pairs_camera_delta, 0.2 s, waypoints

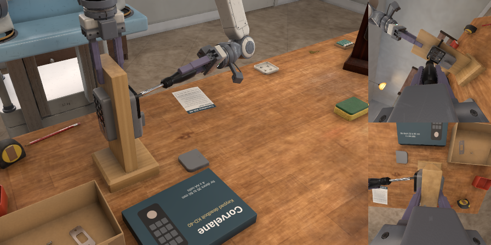R -163 -105 750, 1 81 59, -86 31 -41, 35. L -10 -125 874, -74 41 -54, -38 42 83, 29. Camera 649, -1 -80 -60

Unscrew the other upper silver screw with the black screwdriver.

R: position x=+0 y=+4 z=+6 rotation rx=+0.3 ry=-0.4 rz=+0.0 grip=-10 | L: position x=+1 y=+2 z=+2 rotation rx=-29.6 ry=+16.7 rz=-22.1 grip=-10
